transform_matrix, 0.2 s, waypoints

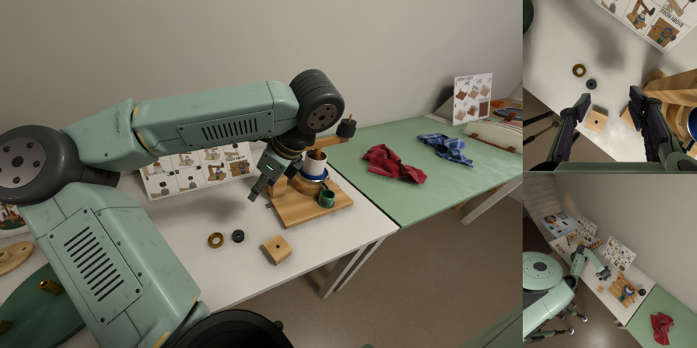R 535 -145 194, 31 22 -92, 61 -79 2, 62. Base. Head -21 40. Camera 235 -30 507, 71 -27 -64, -36 -93 0
matrix: 0.728 0.609 0.315 0.535 0.568 -0.793 0.219 -0.145 0.383 0.019 -0.924 0.194; gripper: 0.062
base: 0.000 0.000 0.000
head: -0.366 0.699

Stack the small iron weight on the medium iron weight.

matrix: 0.514 0.834 0.200 0.524 0.779 -0.551 0.299 -0.091 0.359 0.002 -0.933 0.107
base: 0.000 0.000 -0.001
